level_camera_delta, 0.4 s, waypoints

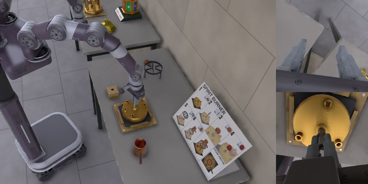R 34 1096 919, 0 100 0, 66 0 -75, 12. L -315 996 1360, 0 100 0, -66 0 75, 60. Base. Camera 1222, 3 74 67, 100 -5 0

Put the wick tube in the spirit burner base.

R501527499500500500488 L500500500500500500500
